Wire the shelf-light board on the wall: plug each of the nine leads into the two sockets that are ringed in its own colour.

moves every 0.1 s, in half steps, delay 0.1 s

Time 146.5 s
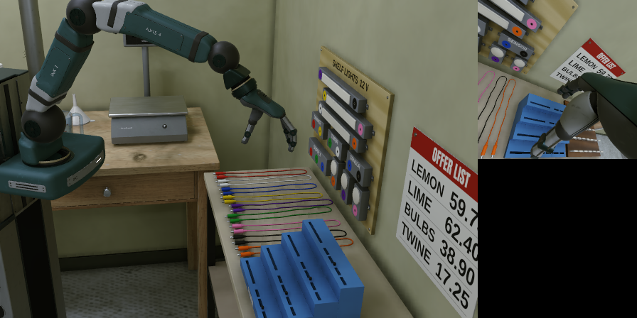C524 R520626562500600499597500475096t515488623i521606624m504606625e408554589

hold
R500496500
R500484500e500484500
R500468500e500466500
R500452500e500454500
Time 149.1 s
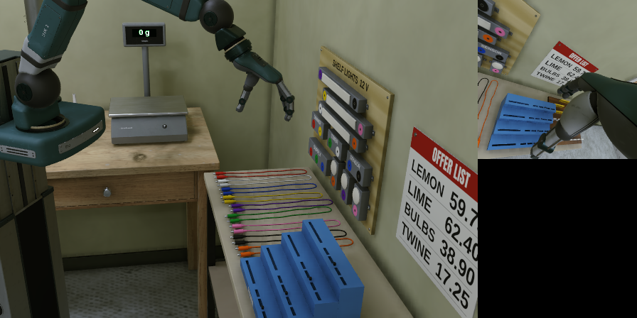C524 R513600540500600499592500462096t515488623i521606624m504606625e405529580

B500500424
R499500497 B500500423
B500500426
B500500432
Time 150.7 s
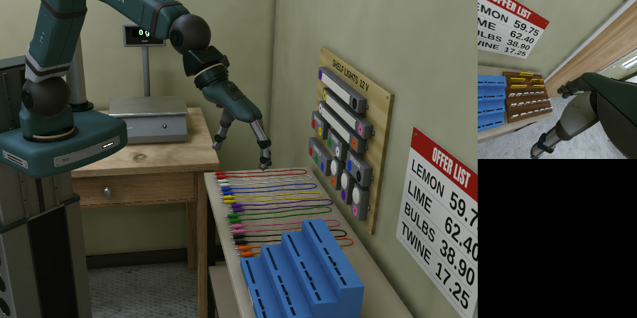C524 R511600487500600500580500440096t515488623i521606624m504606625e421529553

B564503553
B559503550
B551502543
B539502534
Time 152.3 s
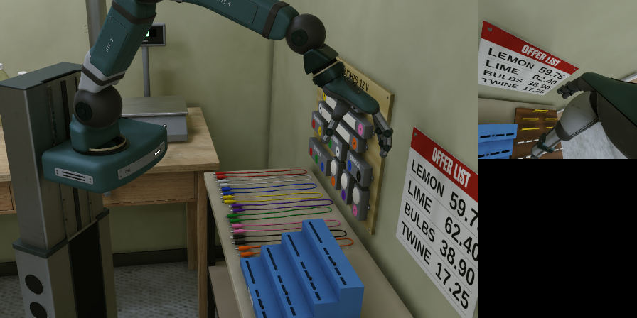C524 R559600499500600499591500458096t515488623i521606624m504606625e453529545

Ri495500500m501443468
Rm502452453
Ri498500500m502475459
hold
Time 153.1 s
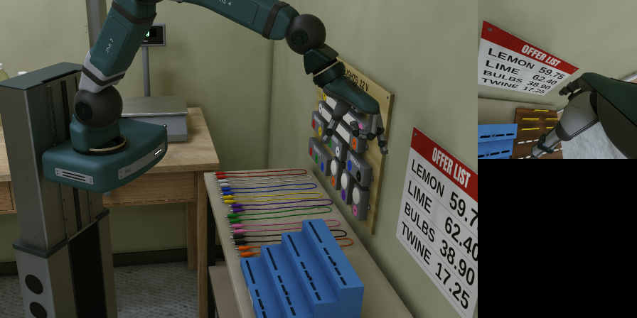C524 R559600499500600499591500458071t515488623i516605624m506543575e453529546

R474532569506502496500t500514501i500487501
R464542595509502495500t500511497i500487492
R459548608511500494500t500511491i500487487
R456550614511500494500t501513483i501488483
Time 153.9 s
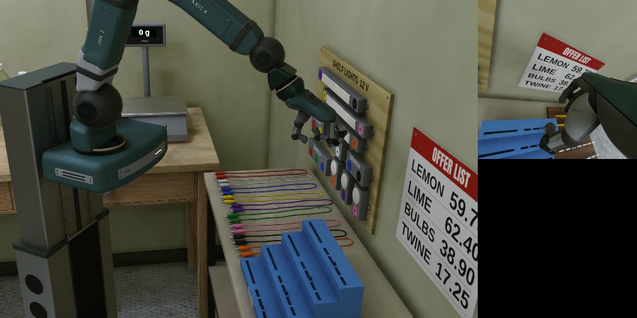C524 R544618538508599513591498458026t516518607i516574608m506543575e438521558

R459550617514494497500t500500499i500498499
R459552617514492497500t500506498i501492497m500500498
R459552617514492497500t500502499i500498499m500500499
R458550619516490498500t501507499i501493498m500500498
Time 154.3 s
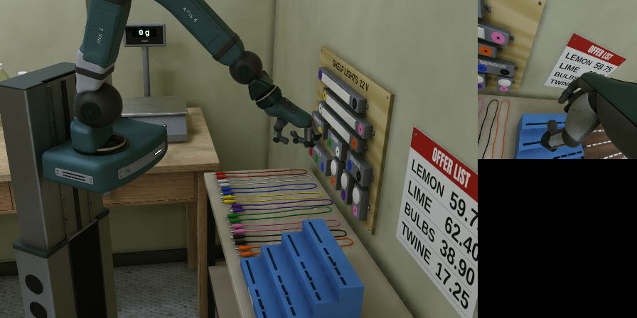C524 R535629561510597522593500462020t516521606i517569606m506543574e435521562

R458550619516488498500t500498501i499502501m500500501
R457552618515488500500t500500501i499503501
R456552620515486500500t500498501
R458552621514486502500
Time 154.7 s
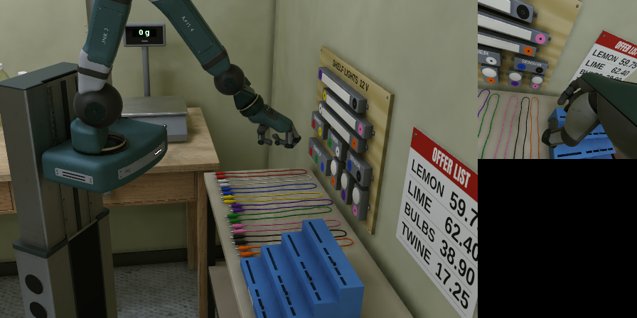C524 R526639584509594533595502470019t516522606i517570607m506543574e439522566

R458552621514486502500
R458552621516486502500
R456552620516484502500
R456552620516484504500
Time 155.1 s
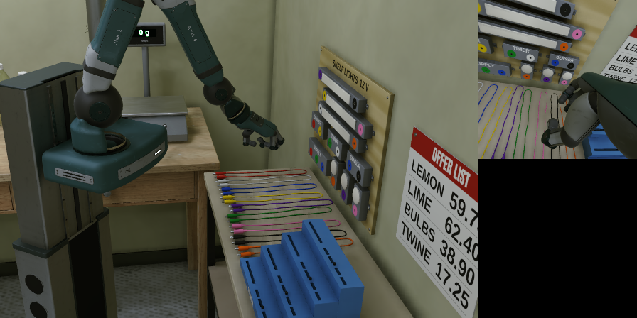C524 R517649608504590543598506480020t517522607i517571607m506543574e447525575

R456552620516484504500
R458552621515484506500
R456552620515486506500
R456552620515486506500
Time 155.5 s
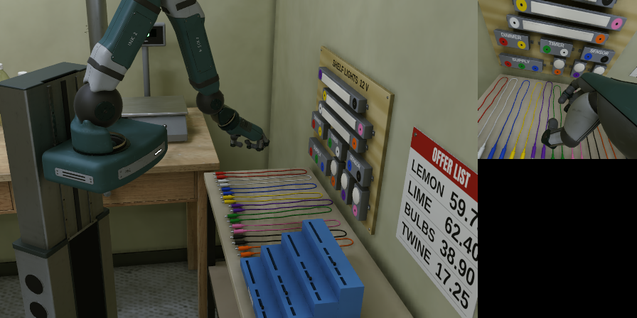C524 R508660632496586551599510491020t517522607i517571607m506543574e455533589

R456550614514488508500
R460544605512490507500
R468536584510492506500
R479524558507494503500
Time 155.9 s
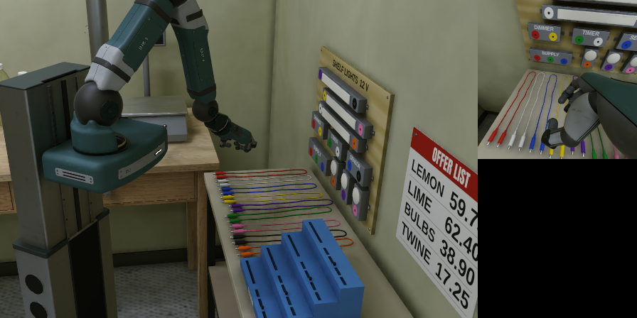C524 R499669653487580558599515500020t517522607i517571607m506543574e458541603

R488512534504496501500
R494506515
hold
R500500500
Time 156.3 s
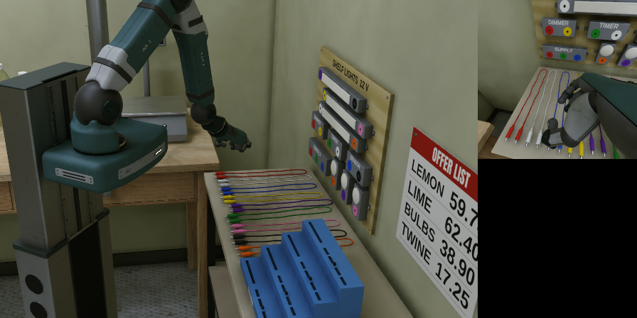C524 R497672659485579559599517503020t517522607i517571607m506543574e458543606

hold
hold
R496508520493486495500
R490520541486472488500
R486530561479460483500
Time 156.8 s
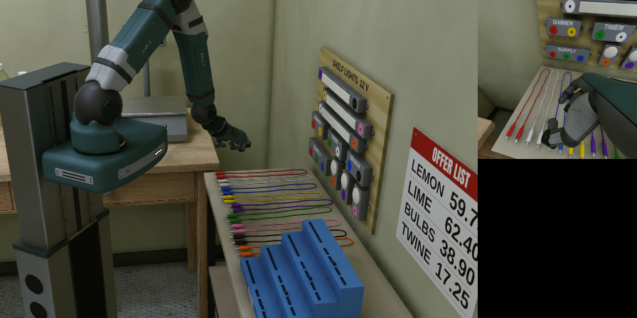C524 R496674663483582554598513511020t517522607i517571607m506543574e458545608

R482534571476452480500
R480534576474448479500
R480536576475448477500
R480536576477448478500
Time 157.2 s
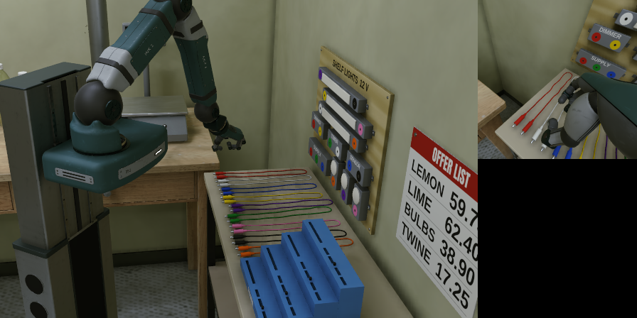C524 R492682677481593532590504544020t517522607i517571607m506543574e457552617

R480540576477448478500
R481550570480452479500
R482562560483458483500
R489570539490474487500
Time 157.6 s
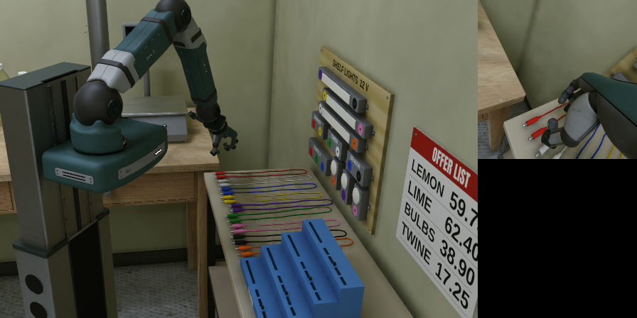C524 R489692690488599511570500571020t517522607i517571607m506543574e456563626

R493570517
R497556501501498498500
R498536499
R500516500
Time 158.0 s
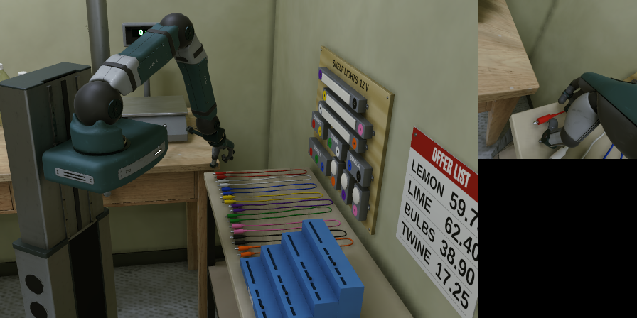C524 R488704693490599509566500575020t517522607i517571607m506543574e457573631

hold
R501500498
hold
R500502500
R497510501495492496500
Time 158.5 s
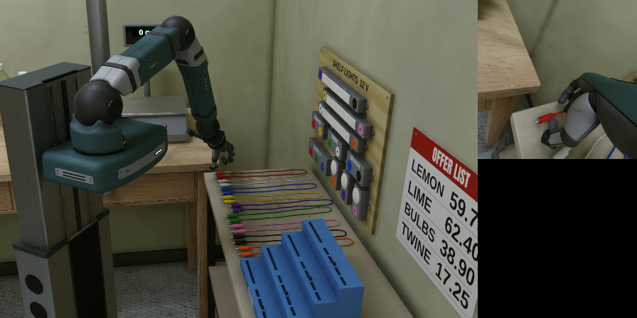C524 R488705693490599509566500575020t517522607i517571607m506543574e458574631

R496522500493484491500
R496528500493484491500
R497526501
R500516500
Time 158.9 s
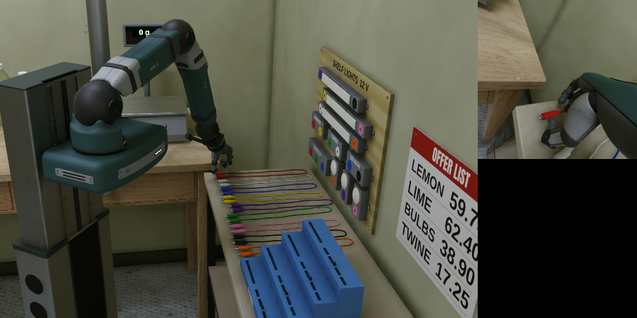C524 R488709693494600505559500581020t517522607i517571607m506543574e458578633

hold
R500500500500500500500
hold
hold
R500500500500498500500
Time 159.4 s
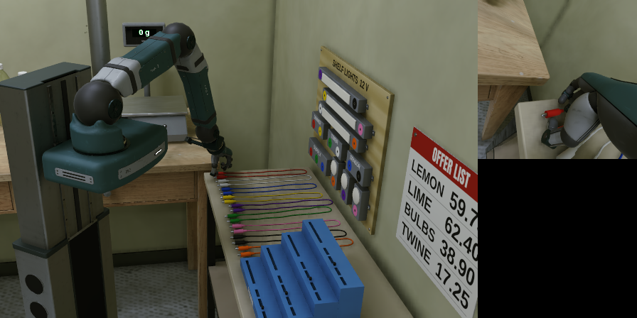C524 R488711693494600504559500581020t517522607i517571607m506543574e458579633

R499502502
R499504502
R500504500500500500500
R501504498
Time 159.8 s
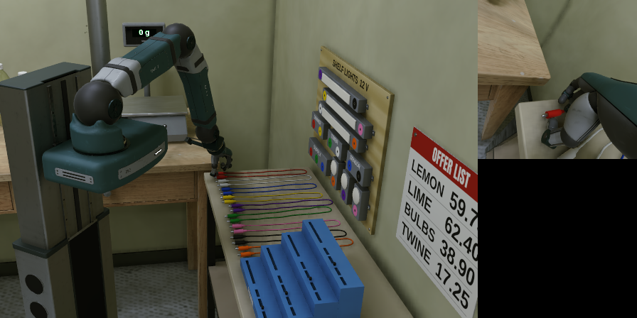C524 R488711693494600504558500581020t517522607i517571607m506543574e458579633

R501506498
R500506500
hold
R498506499
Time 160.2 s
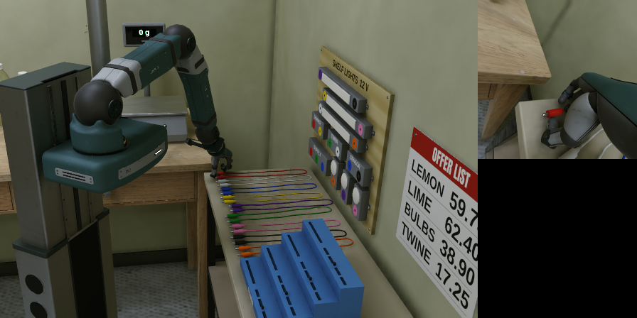C524 R488712693494600504558500581020t517522607i517571607m506543574e458580633

hold
R500506500
R500504500t500501500
R500506500
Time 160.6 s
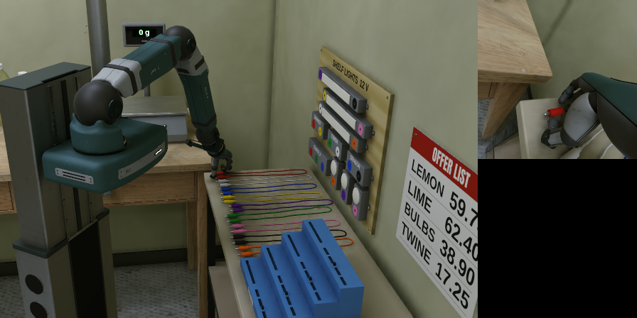C524 R488713693494600504559500581020t517522606i517571607m506543574e458581634

R500500500 B500500500
Ri500500501
hold
hold
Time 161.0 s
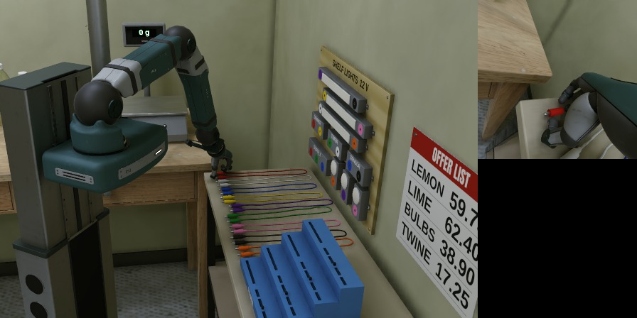C524 R488713693494600504558500581020t517523606i517571607m506543574e458581634

hold
Ri500501500
hold
Rt500505500i500495500
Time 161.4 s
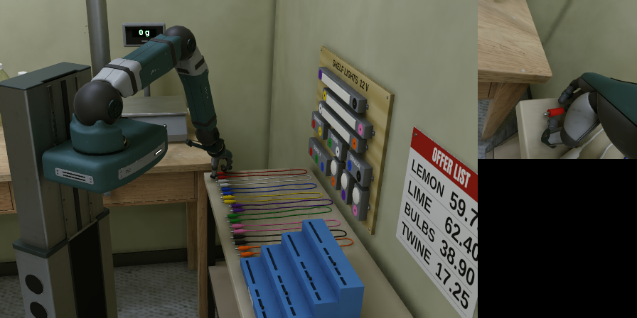C524 R488713693494600504559500581019t517523606i517571607m506543574e458581634

Ri500495500
hold
Ri500495500
hold
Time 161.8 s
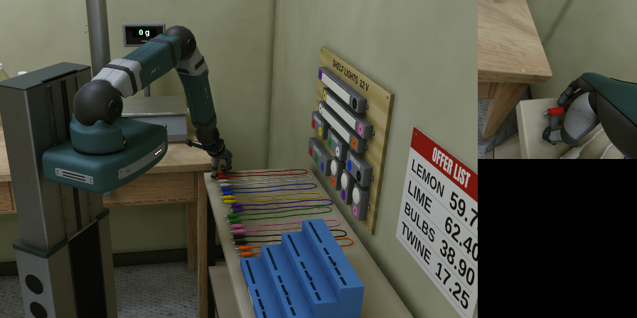C524 R488713693494600504558500581013t517527606i517566608m506543574e458581634

Rt500502500i500495500
Rt501503500i501495500
Ri501495500
Rt501503500i501495500
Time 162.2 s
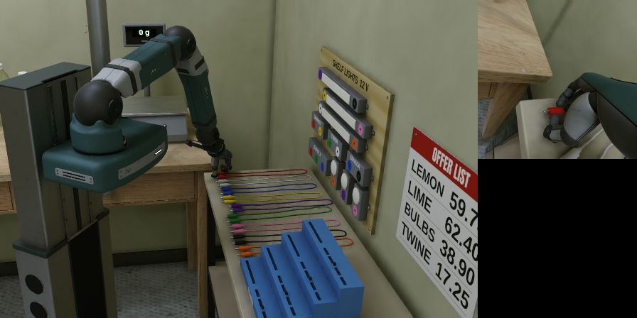C524 R488713693494600504558500581007t518530607i518561608m506543574e458581634

Rt500504500i500495500
Rt500501499i500498499
Rt500505497i501495497m500500497
Rt501509495i502491494
